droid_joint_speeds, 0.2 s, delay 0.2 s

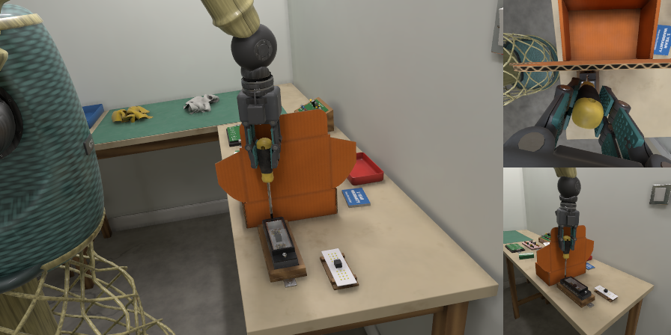R joints 154 -7 18 126 4 -27 126, 562 -39 212, 0 6 -100, 94 -35 -2, 31. Torso joints 658. Camera 456 -809 549, 9 90 -42, 98 -15 -12

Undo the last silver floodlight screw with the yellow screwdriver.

[-0.04, 0.01, 0.00, 0.00, -0.03, 0.03, -0.06, 0.81, 0.000]
